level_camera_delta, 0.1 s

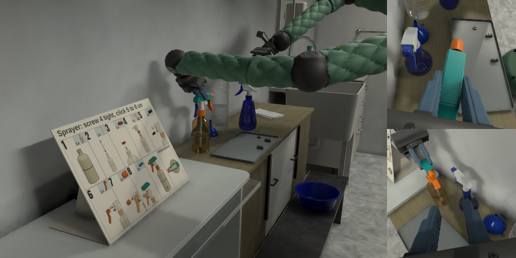R 238 198 1709, -78 48 -40, -45 0 89, 30. L 35 296 1513, 46 71 53, 75 0 -66, 24. Base. Camera 535, 0 28 96, 100 0 0

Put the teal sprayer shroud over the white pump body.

R504497499500500500500 L503495498500500500476 B500500500
